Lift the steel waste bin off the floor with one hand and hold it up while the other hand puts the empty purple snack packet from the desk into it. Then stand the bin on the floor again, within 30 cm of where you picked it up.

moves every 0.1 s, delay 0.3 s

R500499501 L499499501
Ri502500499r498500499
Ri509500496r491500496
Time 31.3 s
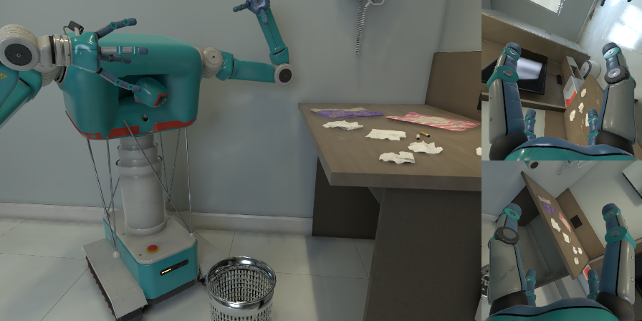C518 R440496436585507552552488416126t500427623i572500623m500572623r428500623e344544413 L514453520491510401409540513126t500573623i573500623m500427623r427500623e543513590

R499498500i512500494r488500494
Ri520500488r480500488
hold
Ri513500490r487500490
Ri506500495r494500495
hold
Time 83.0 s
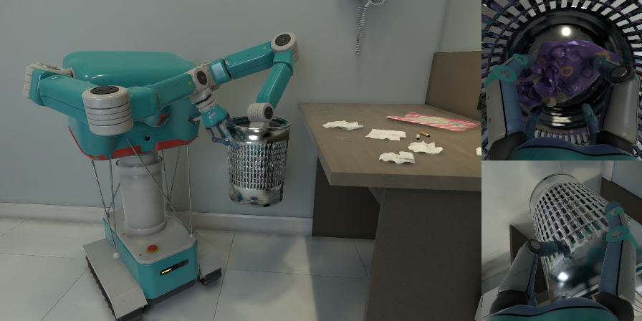C518 R492560490548587514583450524000t500492621i575500622m500503622r417500619e427524423 L517593497499598479449482416095t500554623i555500623m500446623r445500623e542490554

Lm500497500
hold
hold
hold
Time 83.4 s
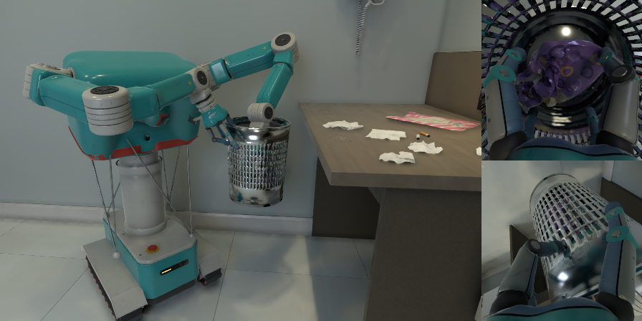C518 R492560490548587514583450524000t500492621i575500622m500503622r417500619e427524423 L517593497499598479449482416120t500567623i567500623m500434623r433500623e542490554

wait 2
R500506501 L499488500
R500516501 L499477500e499492514
R499526501 L499468500
R499533501e496519500 L500464501
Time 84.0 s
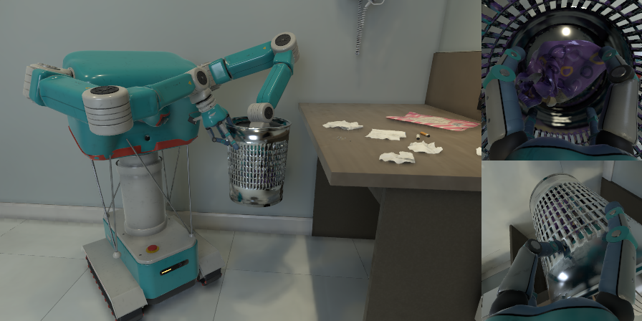C518 R492560490548587514583450524000t500492621i575500622m500503622r417500619e427524423 L517593497499598479449482416122t500568623i567500623m500432623r433500623e542490554

R499541500e494523501 L500461500
R499545500e493527502 L499461500
R497548498e491529502 L499460500499500501500
R496548496 L499462501497500501500
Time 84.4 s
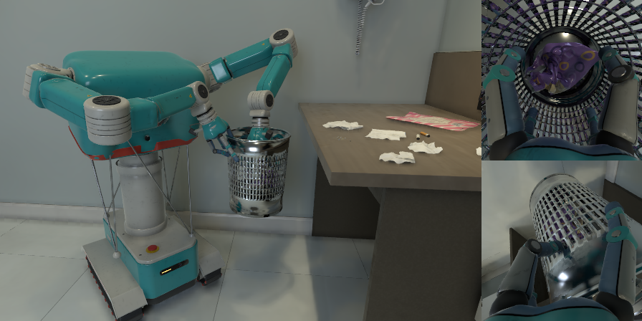C518 R492572490548587514583450524000t500492621i575500622m500503622r417500619e426531424 L517581497499598479449482416122t500568623i567500623m500432623r433500623e541485562

R494545493 L499464501494500500500
R491544490 L499466501491500500500
R491544487 L500471501490500501500
R491545486 L500475501491500501500
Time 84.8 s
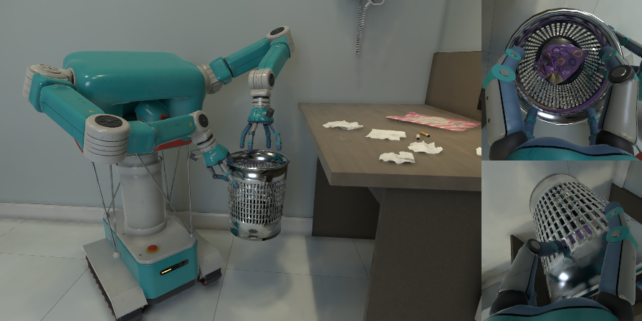C518 R491593489548587513583450524000t500492621i575500622m500503622r417500619e422542425 L517565497498597477449479416122t500568623i567500623m500432623r433500623e540482572

R490545486e483520499 L499481500493500500500
R490544486501499499500e485518501 L499487500495500500500
R491543486 L499493501
R490545486
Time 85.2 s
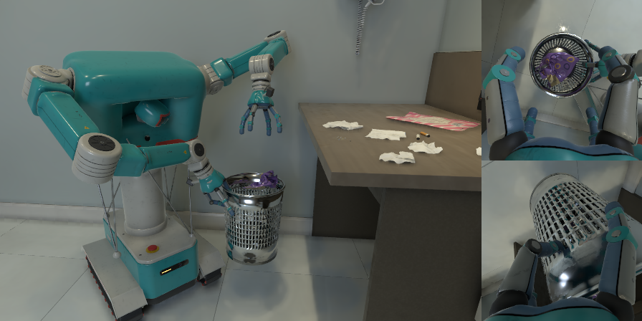C518 R488614484548587513583450524000t500492621i575500622m500503622r417500619e415554424 L517552497497593464449468420122t500568623i567500623m500432623r433500623e539485585

R491545487 L500498500
R492545489 L500498500
R494543492
R496541495e498517517
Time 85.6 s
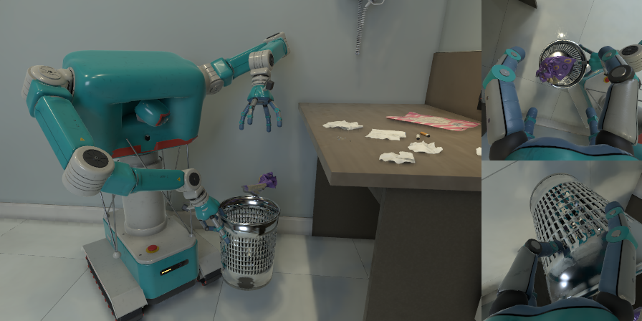C518 R484635478547587514583450525000t500492621i575500622m500503622r417500619e408562425 L517549497497592460449464421122t500568623i567500623m500432623r433500623e538486587

R498536498e502514520
R499532499e501515521
R499525500e501513519
R499521500e501510518
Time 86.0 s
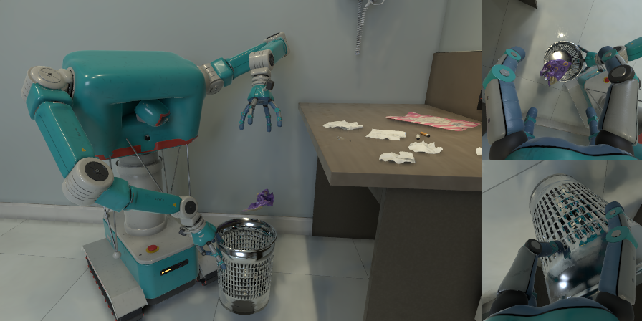C518 R481655474547587514583450525000t500492621i575500622m500503622r417500619e405570432 L517549497497592460449464421122t500568623i567500623m500432623r433500623e538486587

R500514500e502507515
R500510500e501507511
R500504500e500505505
Re499503502
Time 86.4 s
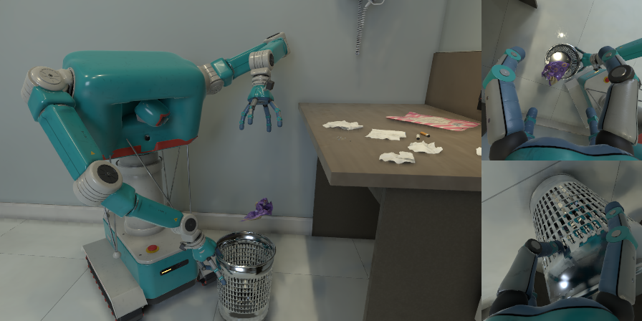C518 R481668474547587514583450525000t500492621i575500622m500503622r417500619e407575441 L517549497497592460450464421122t500568623i567500623m500432623r433500623e538486587

hold
hold
hold
hold
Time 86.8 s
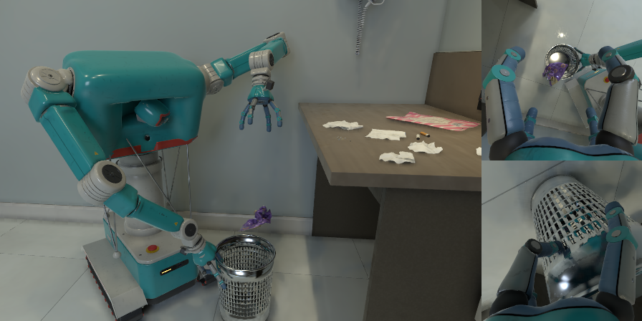C518 R481672474548587514583450525000t500493621i575500622m500503622r417500619e407576444 L517549497497592460449464421122t500568623i567500623m500432623r433500623e538486587

hold
hold
hold
hold
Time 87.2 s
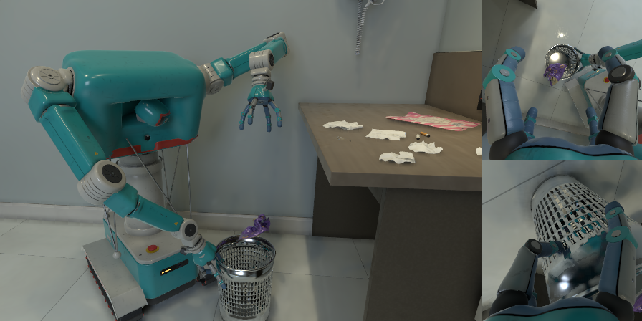C518 R481672474548587514583450525000t500493621i575500622m500503622r417500619e407576444 L517549497497592460450464421122t500568623i567500623m500432623r433500623e538486587

L508501509t500496500i496500500m500504500r504500500
L517503517t500494500i495500500m500505500r505500500
L521504520t500495500i495500500m500505500r505500500
L519504518t500497500i494500501m500506501r506500501
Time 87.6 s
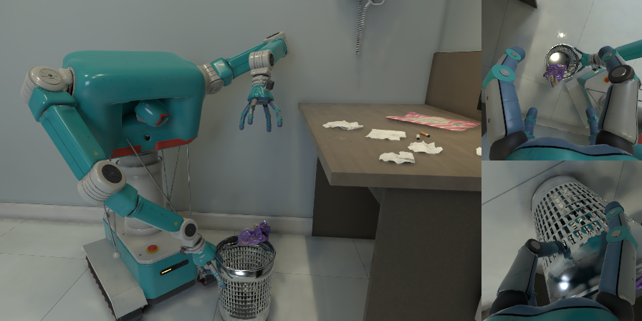C518 R481672474548587514583450525000t500493621i575500622m500503622r417500619e407576444 L517549497497592460450464421122t500568623i567500623m500432623r433500623e538486587

Rt500522483m500466465 L512502512t500488502i480500502m500520502r520500502
Lt500500501i496500501m500504501r504500501
Lt500491501i485500501m500515501r515500501
Lt500506498i510500498m500490498r490500498
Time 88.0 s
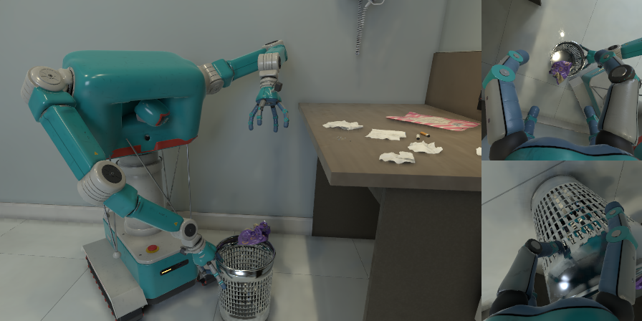C518 R481672474548587514583450525000t500493621i575500622m500503622r417500619e407576444 L525551505497592460450464421111t500562623i562500623m500438623r438500623e537494598

hold
hold
Li506500499r494500499e502505501
L499499500499501500500
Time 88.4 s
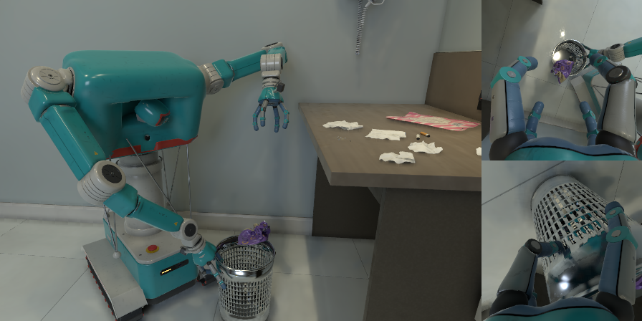C518 R481672474548587514583450525000t500492621i575500622m500503622r417500619e407576444 L526551506497592460450464421092t500555625i550500625m500450625r450500625e537494599

hold
Le502506500
Le503509500
L499498500500500500500e504511499
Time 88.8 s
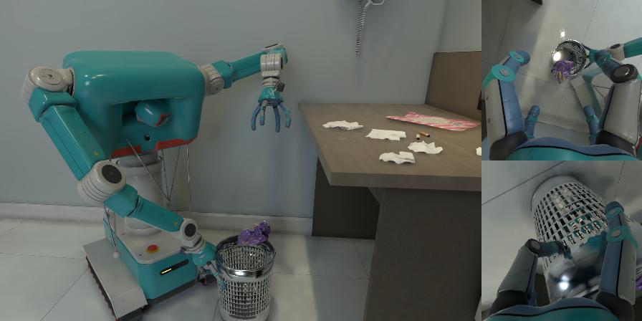C518 R481672474548587514583450525000t500492621i575500622m500503622r417500619e407576443 L526551505497591460449464422110t500562623i561500623m500439623r439500623e537496599

Le504512499
Le504513499
Le504515499
L499499500e506521498
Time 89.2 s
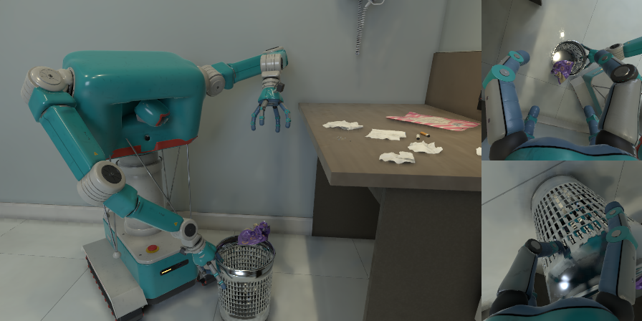C518 R481672474548587514583450525000t500492621i575500622m500503622r417500619e407576443 L526551506497591460449464422110t500562623i561500623m500438623r439500623e538499599

Le507528496
Le508534494
Le507540491
L500498500e506541488
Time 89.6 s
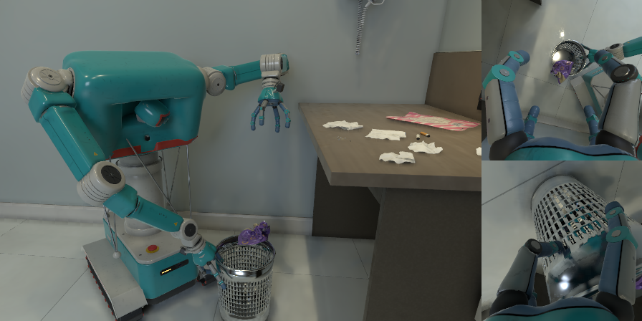C518 R481672474548587514583450525000t500492621i575500622m500503622r417500619e407576443 L526551506497592460450464422110t500562623i561500623m500438623r439500623e540506598

Le504541485
L499499500500501499500e503541483
Le501540480
L500498500e499539478
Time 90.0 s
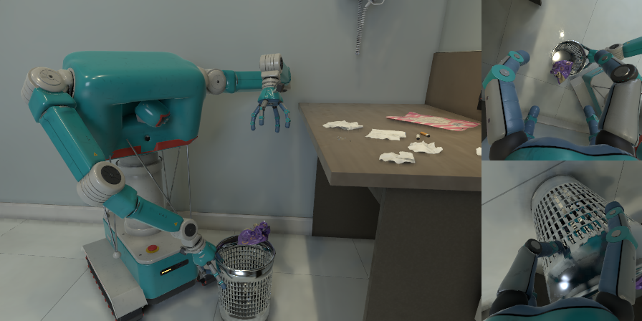C518 R481671474548587514583450525000t500492621i575500622m500503622r417500619e407576443 L526551506497591460450464422110t500562623i561500623m500438623r439500623e543523595

Le497538475
Le497528480
hold
hold
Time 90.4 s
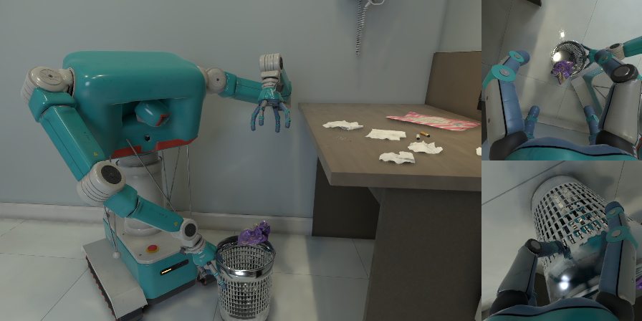C518 R481672474548587514583450525000t500492621i575500622m500503622r417500619e407576443 L526551506497591460449464422110t500562623i561500623m500438623r439500623e544540586

hold
L499507500e498498508
L498517500e495496517
L497528501e492495523
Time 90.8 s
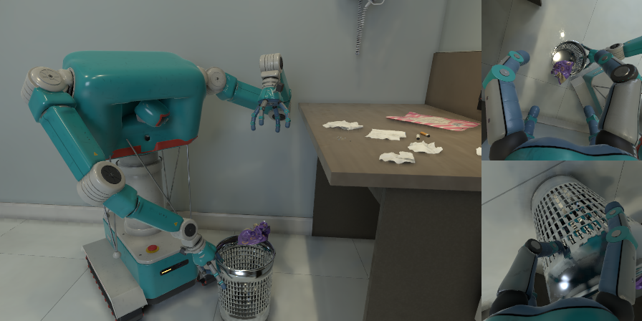C518 R481672474548587514583450525000t500492621i575500622m500503622r417500619e407576443 L526551506497592460449464422110t500562623i561500623m500438623r439500623e543547581

L496537501501501500500e490503522
L496545501
L496549500501501499500
L495550500501501499500
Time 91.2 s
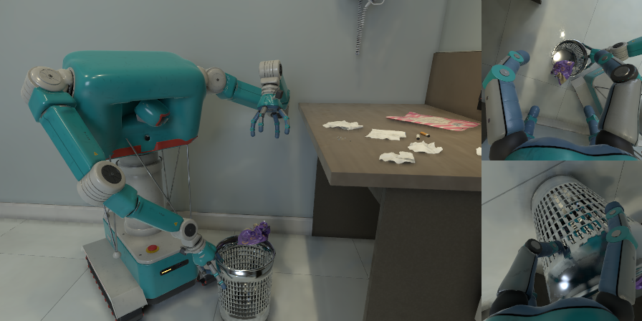C518 R481672474548587514583450525000t500492621i575500622m500503622r417500619e407576443 L526558506497592460449464422110t500562623i561500623m500438623r439500623e541546587

L495550500501501499500
L496550501501501499500
L496550500
L496550500500501500500
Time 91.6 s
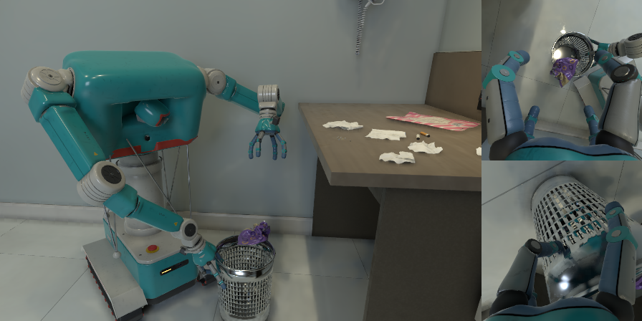C518 R481672474548587514583450525000t500492621i575500622m500503622r417500619e407576443 L524580506497593463447467422110t500562623i561500623m500438623r439500623e535554593

L496550500501502499500
Rm500466464 L496545500e482519500
L496540500501501499500e484518499
L497531501
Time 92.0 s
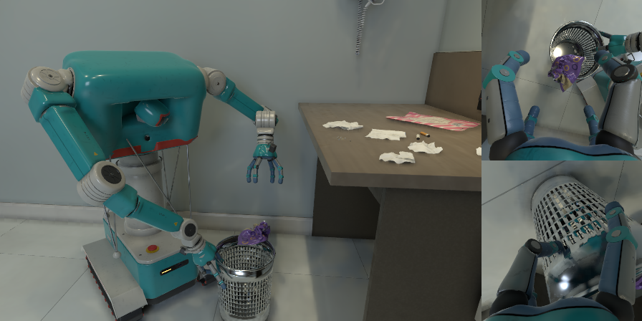C518 R481672474548587514583450525000t500492621i575500622m500503622r417500619e407576443 L523603506497593464446468422110t500562623i561500623m500438623r439500623e527563597

L498522500
L499510500
hold
hold
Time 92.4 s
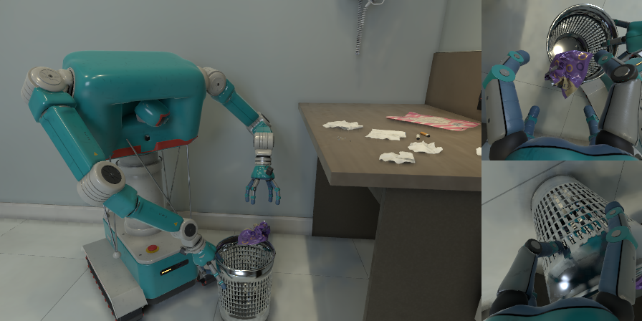C518 R481672474548587514583450525000t500492621i575500622m500503622r417500619e407576443 L521621506498594466444471423110t500562623i561500623m500438623r439500623e521570596

hold
hold
hold
hold
hold
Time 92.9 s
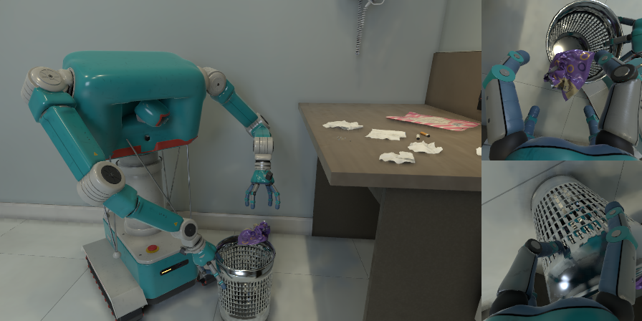C518 R481672474548587514583450525000t500492621i575500622m500503622r417500619e407576443 L521624506498594466444470423110t500562623i561500623m500438623r439500623e520571596

L500507500
L500517499
L500524499
L500527498
L500529499
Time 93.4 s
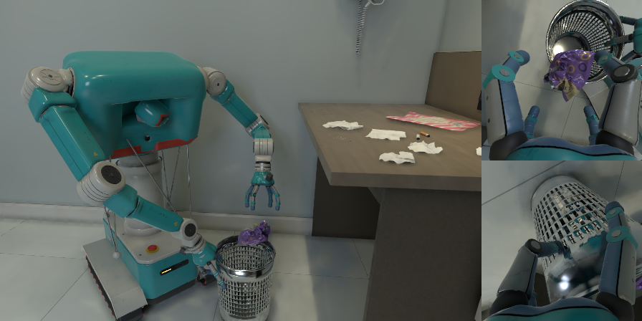C518 R481672474548587514583450525000t500492621i575500622m500503622r417500619e407576443 L521627506498594466444470423110t500562623i561500623m500438623r439500623e519571596

L500529499
L500527499
L500524499
L500518500
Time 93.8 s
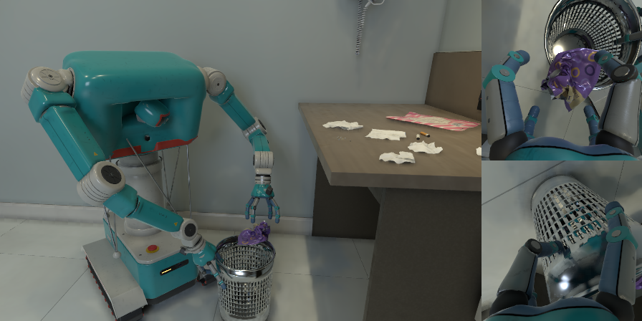C518 R481672474548587514583450525000t500492621i575500622m500503622r417500619e407576443 L522640505498594466444471423110t500562623i561500623m500438623r439500623e516575594

L500512500
L500506500
hold
hold
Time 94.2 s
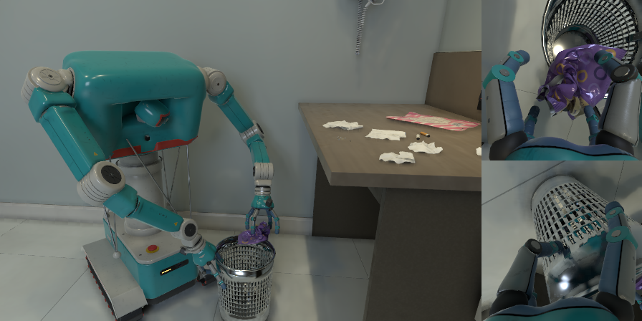C518 R481672474548587514583450525000t500492621i575500622m500503622r417500619e407576443 L522649505498594466444471423110t500562623i561500623m500438623r439500623e513578592

hold
Lt500493500i495500500m500506500r505500500
hold
Li495500500r505500500
Li495500500m500506500r505500500
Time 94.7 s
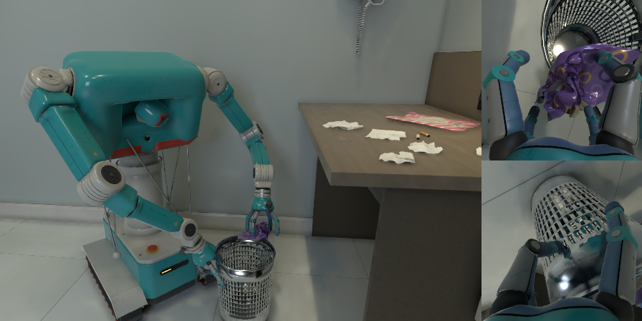C518 R481672474548587514583450525000t500492621i575500622m500503622r417500619e407576443 L522651505498594466444471423110t500562623i561500623m500438623r438500623e513579591

Li495500500m500506500r505500500
Li495500500m500506500r505500500
Lt500498500i495500500m500506500r506500500
Lt500497500i495500500m500506500r506500500
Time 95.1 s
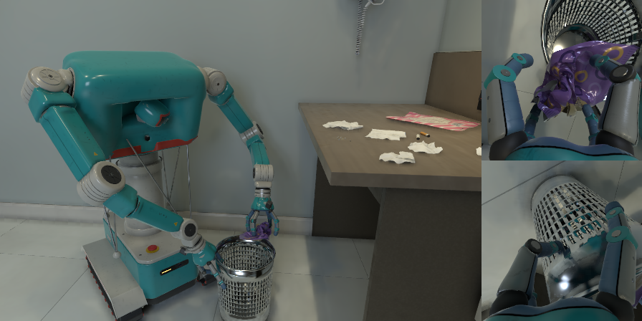C518 R481672474548587514583450525000t500492621i575500622m500503622r417500619e407576443 L522651505498594466444471423096t500555623i555500623m500445623r444500623e513579591

Lt500496500i495500500m500506500r506500500
Lt500496500i495500500m500505500r505500500
Lt500496500i495500500m500505500r506500500
Lt500496500i495500500m500505500r505500500
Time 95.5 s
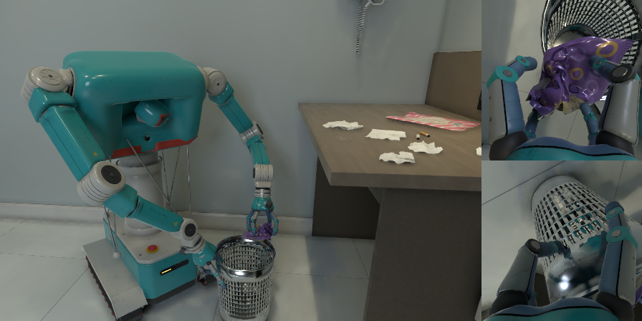C518 R481672474548587514583450525000t500492621i575500622m500503622r417500619e407576443 L522651505498594466444471423087t500553623i550500623m500452623r450500623e513579591

Lt500496500i495500500m500505500r505500500
Lt500496500i495500500m500505500r505500500
Lt500495500i495500500m500505500r505500500
Lt500495500i495500500m500505500r505500500
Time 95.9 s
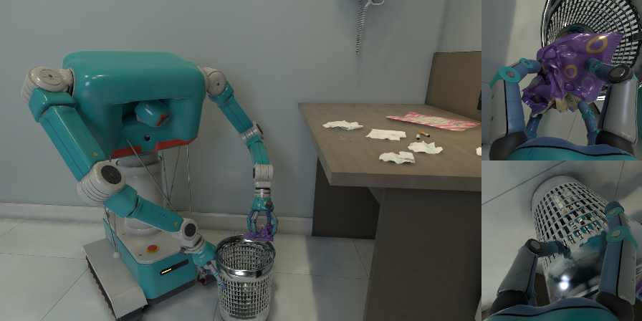C518 R481672474548587514583450525000t500492621i575500622m500503622r417500619e407576443 L522651505498594466444471423077t500548623i544500623m500458623r455500623e513579591

Lt500495500i495500500m500505500r505500500
Rt500522484m500466463 Lt500495500i495500500m500505500r505500500
Lt500495500i495500500m500505500r505500500
Lt500495500i495500500m500505500r505500500
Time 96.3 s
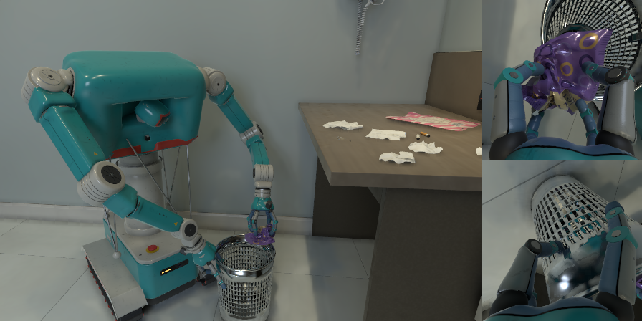C518 R481672474548587514583450525000t500492621i575500622m500503622r417500619e407576443 L522651505498594466444471423067t500543623i539500623m500463623r460500623e513579591

Lt500496500i495500500m500505500r505500500
Lt500496500i495500500m500505500r505500500
Lt500496500i495500500m500505500r505500500
Lt500496500i495500500m500505500r505500500
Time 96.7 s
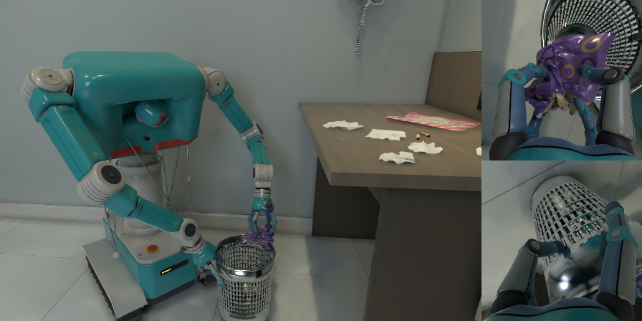C518 R481672474548587514583450525000t500492621i575500622m500503622r417500619e407576443 L522651505498594466444471423056t500537623i535500623m500468623r465500623e513579591

Lt500496500i495500500m500505500r505500500
Lt500496500i495500500m500505500r505500500
Lt500496500i495500500m500505500r505500500
Lt500496500i494500500m500505500r505500500
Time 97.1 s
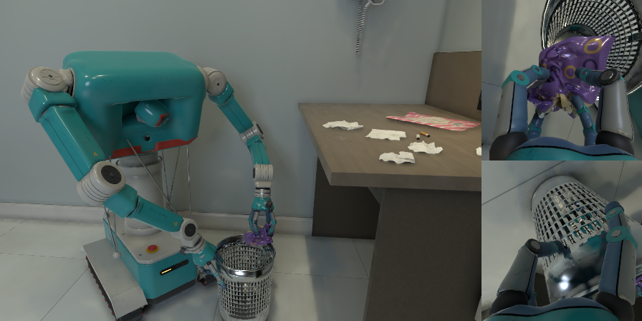C518 R481672474548587514583450525000t500492621i575500622m500503622r417500619e407576443 L522651505498594466444471423046t500532623i530500623m500473623r470500623e513579591

Lt500496500i494500500m500505500r505500500
Lt500496500i494500499m500505500r505500500
Lt500496500i494500499m500505500r505500500
Lt500496500i494500499m500505500r505500500
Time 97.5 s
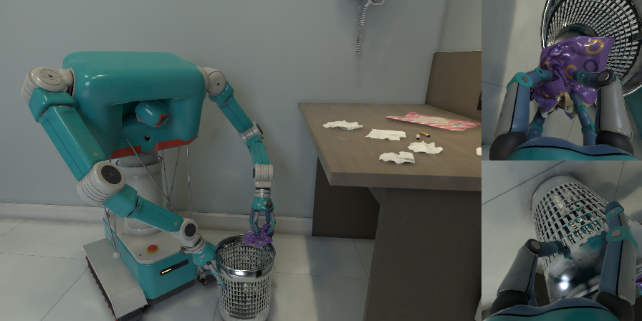C518 R481672474548587514583450525000t500492621i575500622m500503622r417500619e407576443 L522651505498594466444471423036t500528623i525500624m500478623r475500623e513579591

Lt500496501i494500500m500505500r505500500
Lt500496501i495500500m500506500r506500500
Lt500495500i494500500m500506500r506500500
Lt500494499i493500499m500506499r506500499
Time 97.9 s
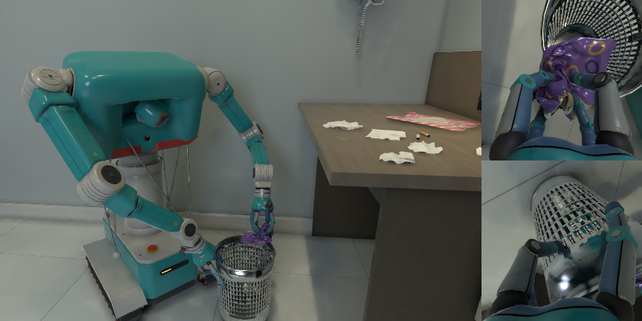C518 R481672474548587514583450525000t500492621i575500622m500503622r417500619e407576443 L522651505498594466444471423026t500523623i520500623m500483623r480500623e513579591

Lt500493499i493500499m500507499r507500499
Li492500499m500507499r508500499
Lt500494500i492500499m500507499
Lt500493500i491500499m500508499r508500499
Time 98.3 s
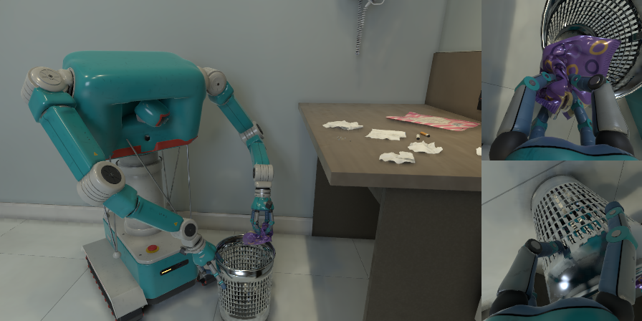C518 R481672474548587514583450525000t500492621i575500622m500503622r417500619e407576443 L522651505498594466444471423018t500519624i517500624m500487624r483500624e513579591

Lt500495499m500509499r509500498
Lt500490495i485500493m500514493r514500493
Lt500478487i469500479m500530479r531500480
Lt500470478i459500463m500540462r541500464
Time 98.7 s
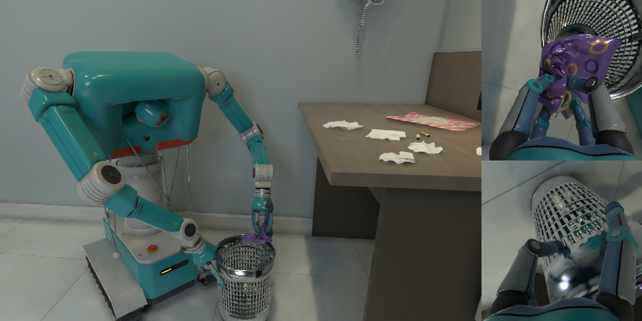C518 R481672474548587514583450525000t500492621i575500622m500503622r417500619e407576443 L522651505498594466444471423012t500516625i514500626m500490625r486500625e513579591

Lt500471478i459500460m500540459r541500461
Lt500475480i459500462m500539460
Li460500462r540500462
hold
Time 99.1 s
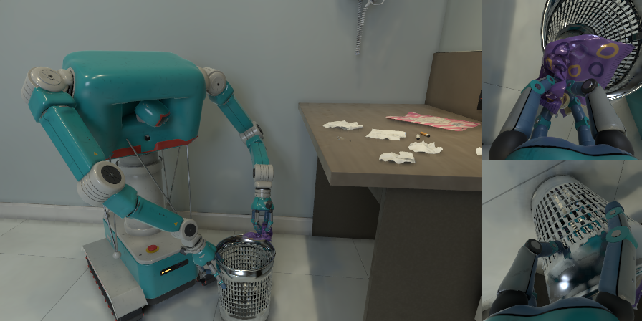C518 R481672474548587514583450525000t500492621i575500622m500503622r417500619e407576443 L522651505498594466444471423001t500508621i510500624m500494624r490500624e513579591

hold
Lm500539461
hold
hold
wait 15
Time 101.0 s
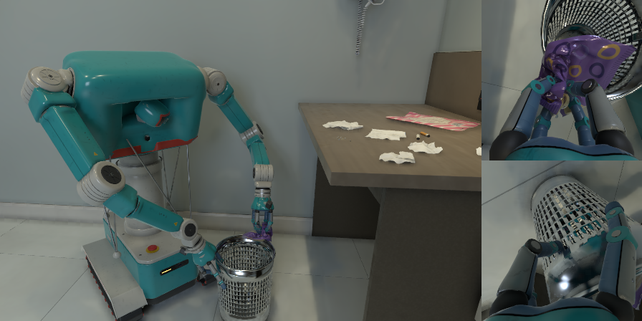C518 R481672474548587514583450525000t500492621i575500622m500503622r417500619e407576443 L522651505498594466444471423001t500508621i510500624m500494624r490500624e513579591

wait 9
L498485499
R500497500 L497471499
R500492500 L497460498
R500485500 L496455496e508492502
R501475500 L494453493500499500500
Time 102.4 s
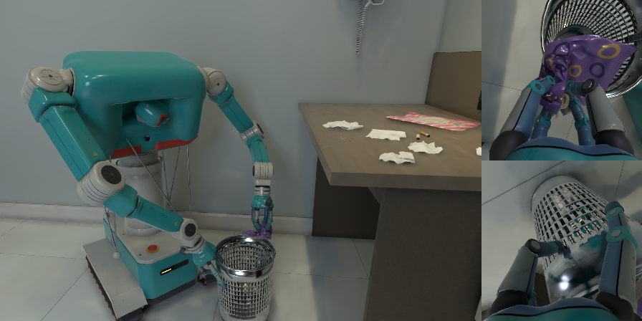C518 R481671474548587514583450525000t500492621i575500622m500503622r417500619e407576443 L521647505498594466444470423001t500508621i510500624m500494624r490500624e513578592

R501468501 L492451488500498501500
R500463500 L490448481499497500500
R500461500 L489447476498496500500
R500460500 L488448474498496500500
